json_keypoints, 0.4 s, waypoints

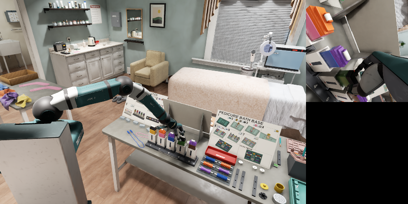R 323 -674 166, -28 -37 -89, 81 -59 -1, 23, tips 15 21 124, 15 73 125, 7 44 74. Base. Camera -642 -382 958, 88 -8 -46, -9 -100 1
{"arm": {"points": [356.3, -629.3, 272.5, 305.7, -661.0, 166.2, 340.3, -686.2, 165.9], "thumb": [14.7, 20.6, 124.1], "index": [15.1, 73.0, 124.9], "middle": [6.5, 43.8, 73.8]}, "base": [0.0, 0.0, 0.000]}

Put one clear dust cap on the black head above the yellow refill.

{"arm": {"points": [355.5, -629.0, 301.2, 305.0, -660.9, 194.9, 339.4, -686.0, 194.6], "thumb": [14.8, 20.3, 124.0], "index": [15.1, 73.6, 124.9], "middle": [6.5, 43.8, 74.6]}}
